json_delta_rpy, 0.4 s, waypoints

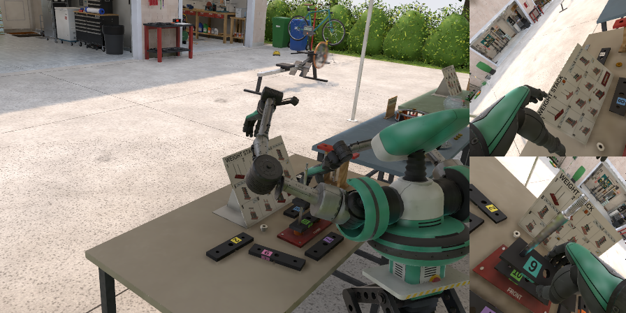R 430 142 164, -2 -5 -100, 82 57 -5, 50, tips 15 14 125, 21 80 125, 4 79 125, -12 78 121, -28 88 110. L 540 333 366, 0 0 -100, -100 1 0, 96, tips 15 12 123, 21 -106 124, 4 -106 125, -13 -107 122, -28 -104 102. Base. Camera -878 991 907, 86 -34 -37, -35 -94 5

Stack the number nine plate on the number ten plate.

{"right": {"position": {"x": -0.8, "y": -0.2, "z": -76.3}, "rotation": {"roll": 0.1, "pitch": -0.2, "yaw": 0.0}, "grip": 0.37, "thumb": {"thumb_x": 1.8, "thumb_y": 38.9, "thumb_z": -12.0}, "index": {"index_x": -0.6, "index_y": -21.5, "index_z": -4.2}, "middle": {"middle_x": 1.3, "middle_y": -13.2, "middle_z": -3.4}, "ring": {"ring_x": 0.9, "ring_y": -7.0, "ring_z": -1.4}, "little": {"little_x": 0.1, "little_y": 0.2, "little_z": 0.3}}, "left": {"position": {"x": -1.0, "y": -0.6, "z": 1.3}, "rotation": {"roll": 0.0, "pitch": -0.1, "yaw": 0.0}}, "base": {"forward": -0.1, "left": 0.0, "turn_left": 0.0}}
